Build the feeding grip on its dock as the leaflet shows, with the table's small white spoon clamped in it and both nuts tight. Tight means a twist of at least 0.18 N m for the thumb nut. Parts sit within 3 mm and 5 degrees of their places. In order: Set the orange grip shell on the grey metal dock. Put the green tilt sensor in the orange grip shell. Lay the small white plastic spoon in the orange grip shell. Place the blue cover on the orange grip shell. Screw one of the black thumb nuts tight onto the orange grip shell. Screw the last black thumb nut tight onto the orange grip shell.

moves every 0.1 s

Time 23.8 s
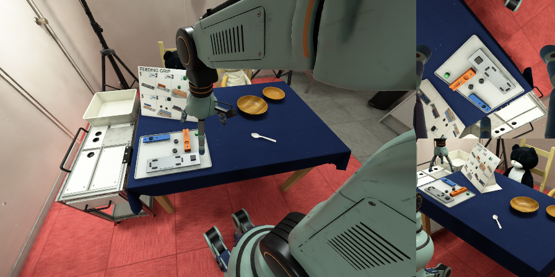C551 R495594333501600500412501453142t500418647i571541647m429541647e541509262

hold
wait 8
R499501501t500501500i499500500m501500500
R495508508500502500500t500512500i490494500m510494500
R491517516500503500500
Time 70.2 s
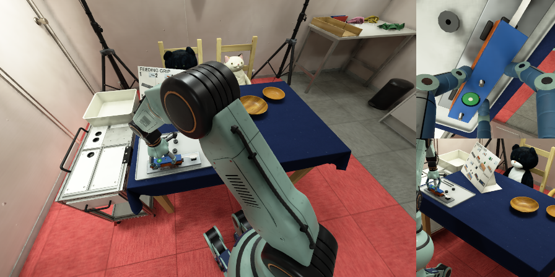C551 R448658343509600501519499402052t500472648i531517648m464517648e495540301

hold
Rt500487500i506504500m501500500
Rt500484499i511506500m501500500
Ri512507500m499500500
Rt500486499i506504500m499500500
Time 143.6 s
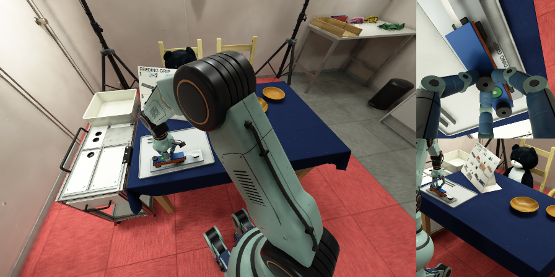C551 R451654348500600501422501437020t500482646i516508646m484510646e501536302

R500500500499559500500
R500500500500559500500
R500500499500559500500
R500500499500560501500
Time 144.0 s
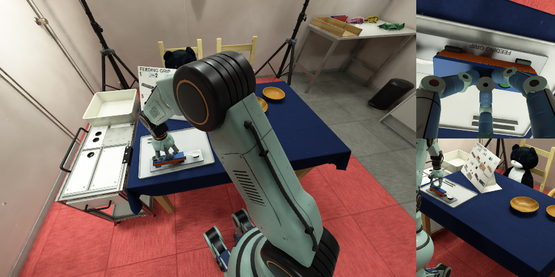C551 R451654348500600501402500521020t500482646i516508646m484509646e501537302

R500500500500559501500
R500500500499559500500
R500500500499559500500
R500500500500560500500
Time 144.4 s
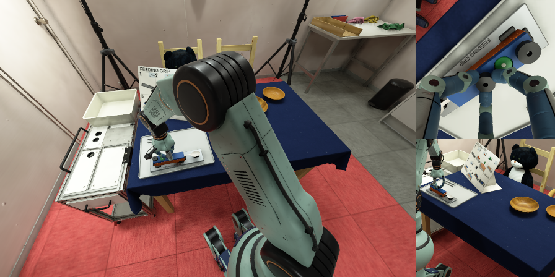C551 R451654348500600500457500590020t500482646i516508646m484509646e501537302

R500500499500558500500
R500500499500559501500
R500500500500559501500
R500500500499558500500
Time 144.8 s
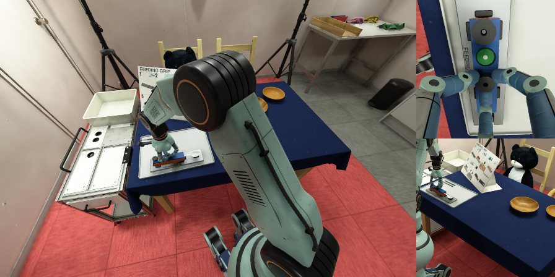C551 R451654348500600501543499590020t500482646i516508646m484509646e501536302

R499500500499560500500
R500500500500560500500i485496493
R500500500500560500500
R500500500500559500500
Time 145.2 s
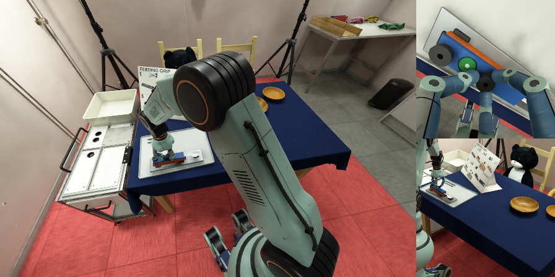C551 R451654348500600500597500522020t500482646i516509646m484509646e501537302

R500500501500559500500
R500500500500554500500
R500500500500534500500
R500500500500512500500
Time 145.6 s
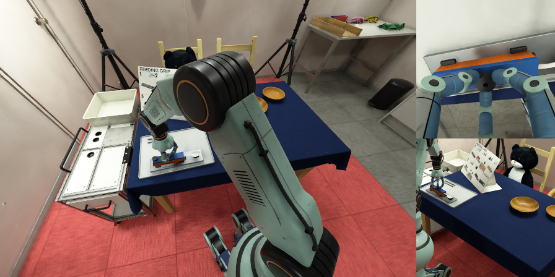C551 R451654348500600500587500451020t500482646i516509646m484509646e501537302

Rt500508497i488496495m511492495
Rt500506498i490497496m509494496
Rt500504498i492498497m507495497
R500500500500497500500t500502499i497499499m502498499
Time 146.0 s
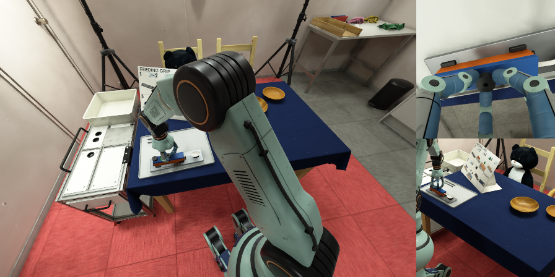C551 R451654348500600500587500450021t500482646i516509646m484509646e501537302

R500500500500490500500t500499500i501500500m499500500
R500500500500471500500t500497500i503502500m498502500
R500500499500452500500
R500500499501443500500m499501499
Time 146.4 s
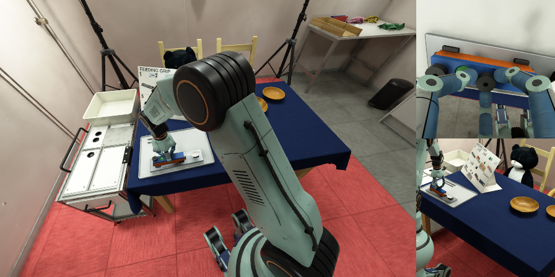C551 R451654348500600500600500501027t500479646i518511646m482511647e501537302

R500500500501441500500t500499500m499501500
R500500500500441500500t500499500i501501500
R500500500500441500500t500498500m499501500
R500500500500442500500
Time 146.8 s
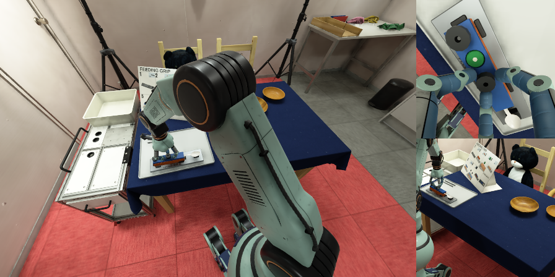C551 R451654348500600500561500579029t500477646i519511646m481512646e501537302

R500500500500442500500i501500500m499500500
R501500500501442500500
R501500500501442500500
R500500500500441500500
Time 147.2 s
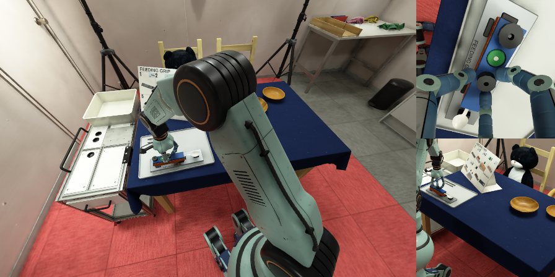C551 R451654348500600501477499597030t500477646i520511646m480511646e501536302

R500500500500440499500
R500500501500442499500
R500500500500441500500
R500500500500441500500
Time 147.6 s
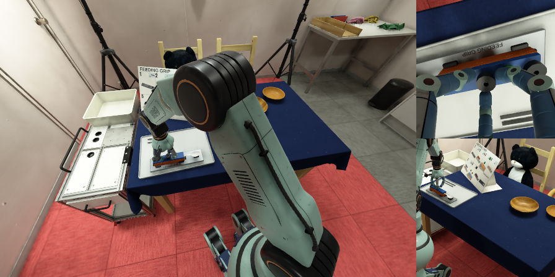C551 R451654348500600500410500543030t500477646i520511646m480511646e501537302

R500500501501441500500
R500500501501441500500
R500500500500440500500
R500500500500441500500
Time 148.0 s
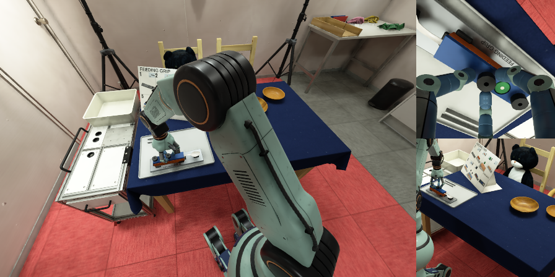C551 R451654348500600500410500456030t500477646i520511646m480511646e501537302

R500500500501442500500
R500500500501441500500
R499500500500442499500
R499500500500441499500
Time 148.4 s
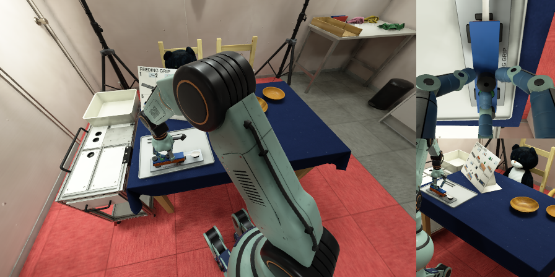C551 R451654348500600500478500402030t500477646i520511646m480511646e501537302

R500500500501440500500
R500500500501440500500
R500500500500445500500
R500500500500466500500
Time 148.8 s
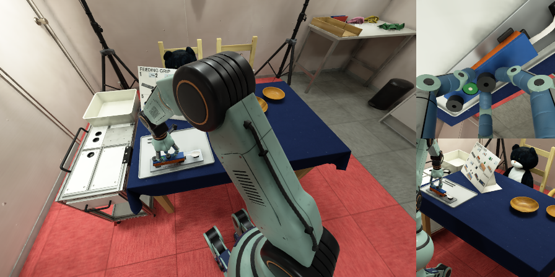C551 R451654348500600500558500418030t500477646i520511646m480511646e501537302

R500500500500489500500
hold
hold
R500500500500501500500t500503500i496498500m504498500
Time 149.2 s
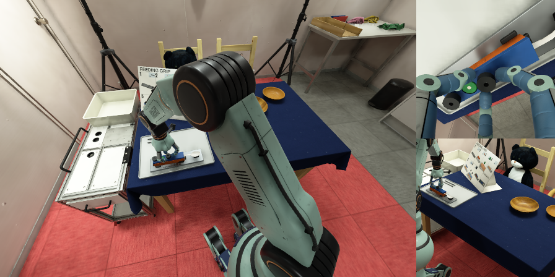C551 R451654348500600500561500421030t500477646i520511646m480511646e501537302

R500500500500502500500
R500500500500504500500t500503501i496498500m504498500
R500500500500508500500t500503501i496498500m504498500
R500500500500527500500t500504501i500501500m500500499
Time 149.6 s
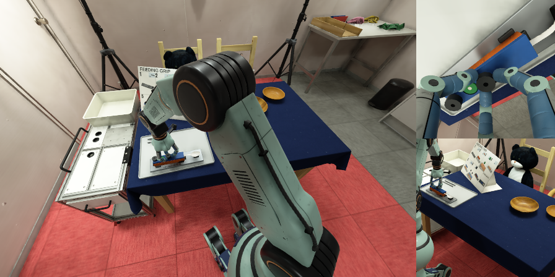C551 R451654348500600500550500414023t500481647i517509647m483510647e501537302

R500501500500548500500t500505500i500501500
R500501500500557500500t500503498i496498498m504497498
R501500500500560500500t500506496i489494495m510494496
R501500500499559500500t500509495i484491492m515491493
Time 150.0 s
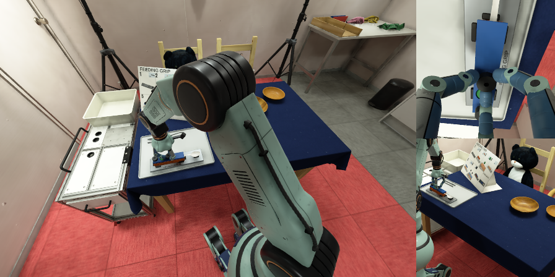C551 R451654348500600501468501405021t500482646i517509647m484510646e501537302

R501500500499559500500t500511495i484492492
R500500500500560500500
R500500499500560500500
R500500499500560500500
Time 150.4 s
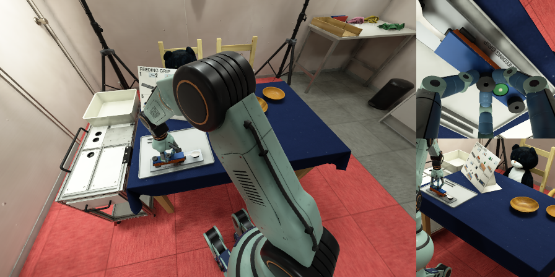C551 R451655348500600500406500466020t500482646i516509646m484509646e501537302

R500500500500559500500
R500500500500559501500
R500500499499559501500
R500500499499559500500
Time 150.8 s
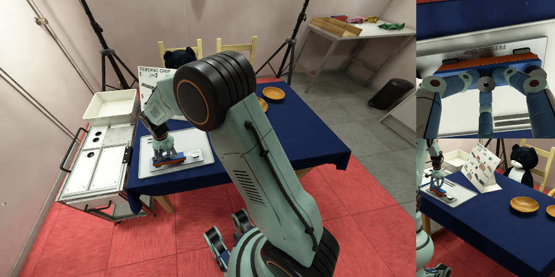C551 R451655348500600500415500553020t500482646i516509646m484509646e501536302

R500500500500559500500
R500500500500559500500
R500500500499558500500
R500500500500558500500
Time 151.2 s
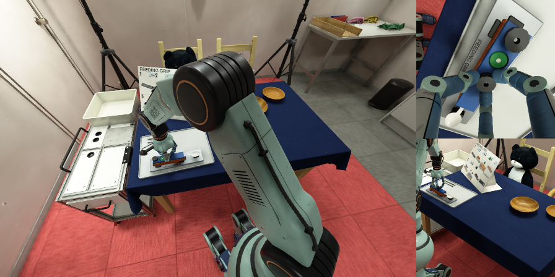C551 R451655348500600500488500599020t500482646i516509646m484509646e501537302

R500500500500559500500
R500500499500559501500
R500500500500559501500
R500500500500560500500
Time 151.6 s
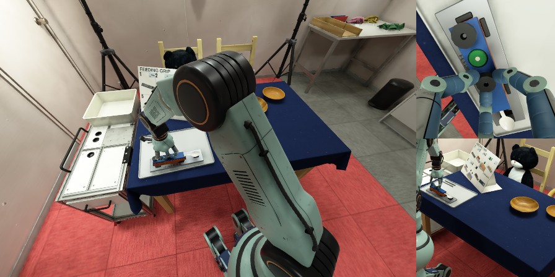C551 R451655348500600501570500571020t500482646i516509646m484509646e501537302

R499500500499559500500
R499500500499559500500
R500500500500559500500
R500500500500560500500
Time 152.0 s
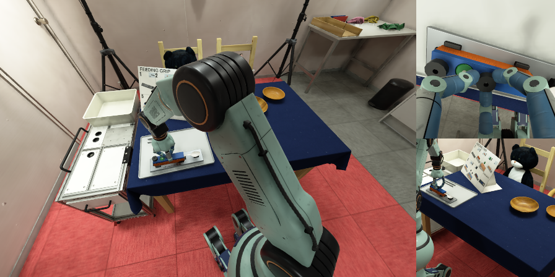C551 R451655348500600500599500489020t500482646i516509646m484509646e501537302

R500500500500555500500m514494494
R500500500500533500500
R500500500500512500500
hold
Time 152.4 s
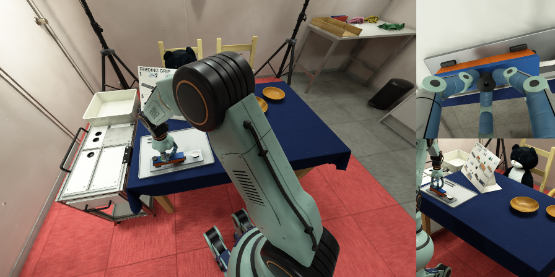C551 R451655348500600500586500449020t500482646i516509646m485510646e501537302

hold
R500500500500497500500t500508497i488495495m510494496
R500500500500490500500t500503499i496498499m504498499
R500500500500471500500t500499500i501500500m499501500
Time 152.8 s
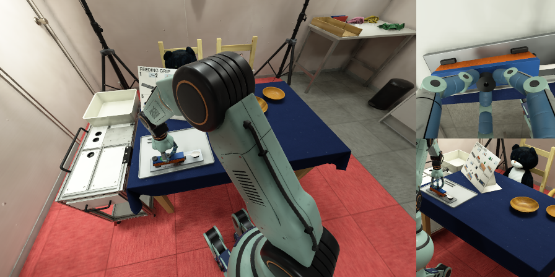C551 R451655348500600500592500461022t500482647i516510647m484509647e501537302

R500501500500452500500t500497500i503501500m498502500
R500501499501443500500t500496499i504501499m497503499
R500500499501441500500t500497500
R501500500500441500500
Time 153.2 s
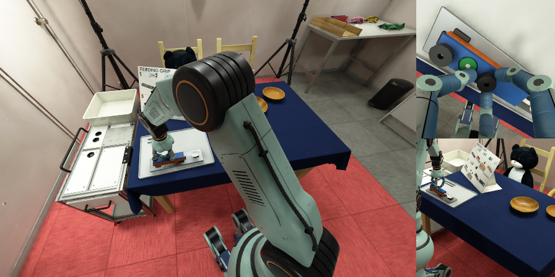C551 R451655348500600501590499544029t500478646i520511646m481512646e501537302

R501500500500441500500m499500500
R500500500500440500500t500499500
R500500500500441500500i500501501
R500500500500442500500
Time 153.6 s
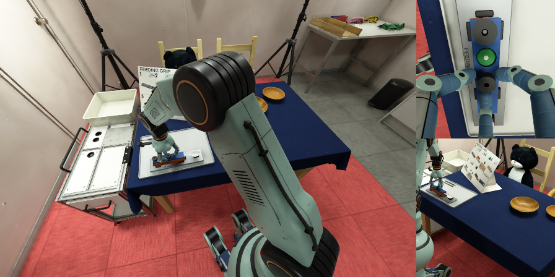C551 R451655348500600500522500598031t500477646i521511647m480512646e501537302

R501500500500441500500
R501500500501440500500m499500501
R500500501501440500500
R500500501500440500500
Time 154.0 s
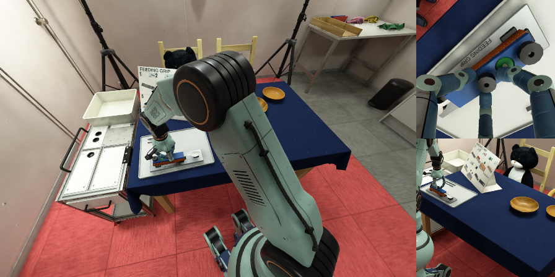C551 R451655348500600501437499578031t500477646i521512647m479512647e501537302

R500500500500441499500
R500500500501441499500
R500500500500442500500
R500500500500442500500
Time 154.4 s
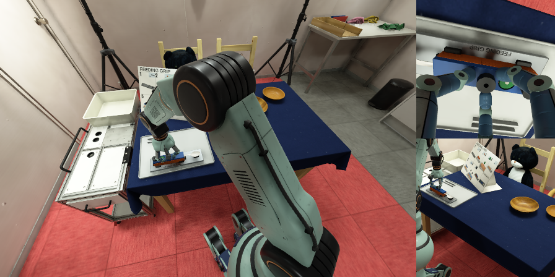C551 R451655348500600500400500500031t500477646i521512647m479512647e501537302

R500500501500441500500
R500500500500440500500
R500500500501441500500
R499500500501441500500
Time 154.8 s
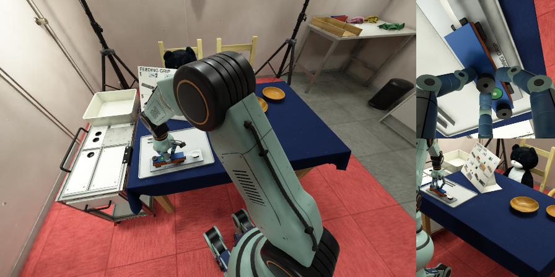C551 R451655348500600500439500421031t500477646i521512647m479512647e501537302

R499500500501441500500
R500500500500441500500
R500500500500441499500
R500500500501442500500
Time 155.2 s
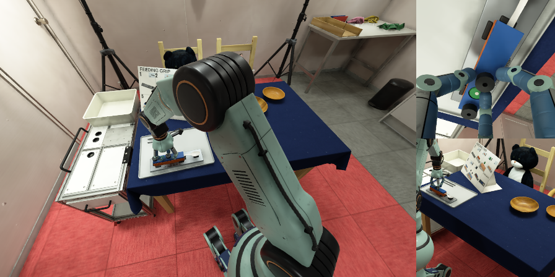C551 R451655348500600500524500403031t500477646i521512647m479512647e501537302

R499500500501444500500
R500500500500466500500
R500500500500488500500
hold
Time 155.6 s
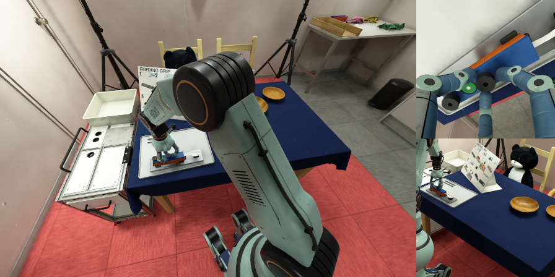C551 R451655348500600501561500421031t500477646i521512647m479512647e501537302

R500500500500500500500
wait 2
R500499501500501500500t500504500i495497499m505497499
R500499501500502500500
R500499501500504500500t500504500i495497500m505497500
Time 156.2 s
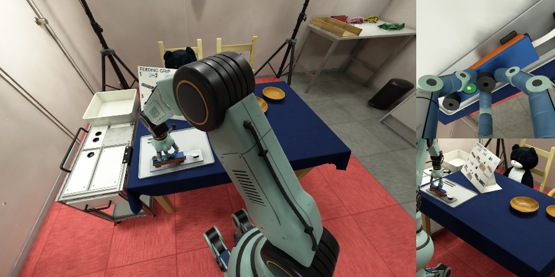C551 R451655348500600500560500420025t500480646i518510647m482510646e501537302

R500500500500508500500t500504500i498499500m502499500
R500500500500524500500t500501500i498499499m502499499
R500500500500542500500t500505498i492496496m507495496
R500500500500550500500t500509495i487493493m512492493
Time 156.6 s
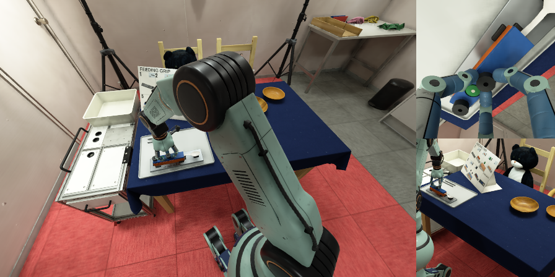C551 R451654348500600501527500404022t500481647i517509647m484510647e501537302

R500500500500551500500t500510495i486493493m513491493
R501500500499552500500
R501500500499552500500
R500500501500551500500i487495494
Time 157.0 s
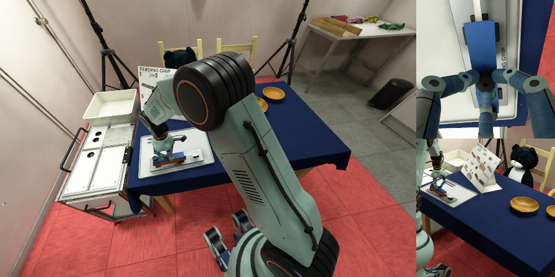C551 R451655348500600500451500413020t500482646i516508646m485510646e501537302

R500500500500552500500
R500500500500552500500
R500500500500551500500
R500500500500552500500
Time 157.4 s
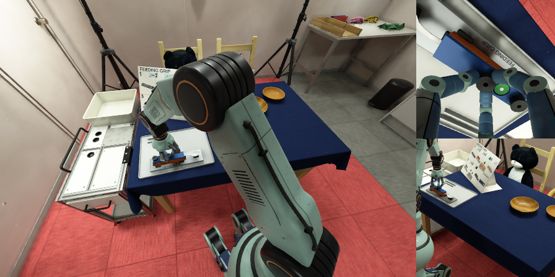C551 R451655348500600501404501472020t500482646i516509646m485510646e501537302

R501500500500553501500
R501500501500553501500
R501500501499549500500
R500500500499529500500
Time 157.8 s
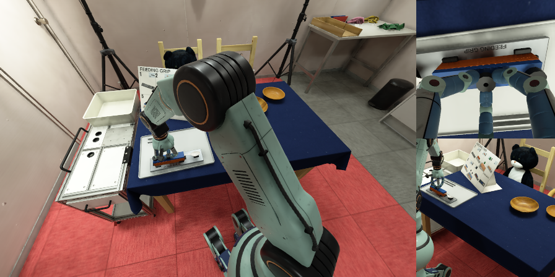C551 R451655349500600501409500541020t500482646i516509646m485510646e501537302

R500500500500510500500
hold
hold
R501500500500521500500i486495493m511491493
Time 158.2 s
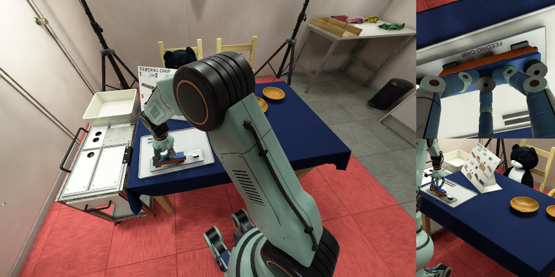C551 R451655348500600500417500556020t500482646i516509646m485510646e501537302

R501500500500539500500
R501500500500529500500
hold
hold
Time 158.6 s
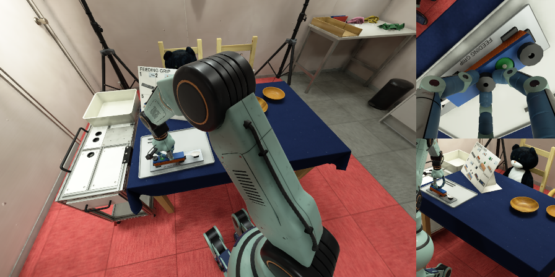C551 R451655348500600501444500583020t500482646i516509646m485509646e501537302

hold
hold
R500500500500521500500
R500500500500539500500
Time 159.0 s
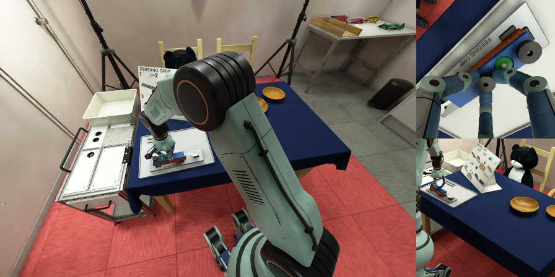C551 R451655348500600501455500589020t500482646i516509646m484509646e501537302

R501500500500528500500
hold
hold
R500500500500500500500
